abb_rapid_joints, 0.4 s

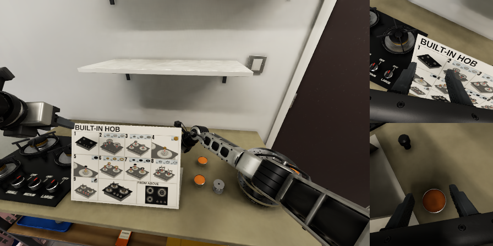R joints 57 10 -56 47 -106 47 -38, 647 -13 66, 40 58 -71, 82 -57 0, 64. L joints 94 72 -79 120 -115 72 50, 507 303 326, 71 1 -71, 0 -100 -1, 53. Torso joints 465. Base. Camera 129 -13 540, 84 -12 -53, -14 -99 0
T_ROB_R: MoveAbsJ [57.3,9.9,-55.8,46.9,-105.8,47.2,-37.8], vmax, fine, tool0;
T_ROB_R: g_MoveTo 64.2;
T_ROB_L: MoveAbsJ [94.1,72.0,-79.0,119.7,-115.4,72.5,50.3], vmax, fine, tool0;
T_ROB_L: g_MoveTo 53.0;
Set_torso [464.5];
Set_base [0.0,0.0,0.0];

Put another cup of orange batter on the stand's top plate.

T_ROB_R: MoveAbsJ [56.0,7.2,-55.0,40.2,-103.4,44.4,-44.3], vmax, fine, tool0;
